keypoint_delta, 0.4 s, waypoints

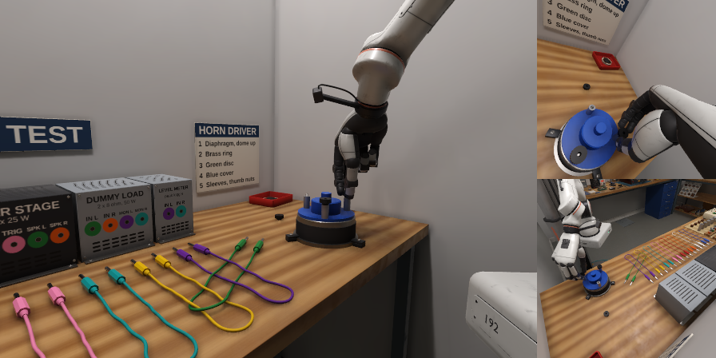R 190 123 703, 0 100 -1, 4 0 100, 18, tips 21 46 176, 33 86 178, 9 85 177, -14 57 90, -30 56 81. Base. Camera 1038, 0 14 99, 100 0 0

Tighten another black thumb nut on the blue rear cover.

R500500500500500516500499485t501510498i499496499m500495499r500501493l500502494 B500500500
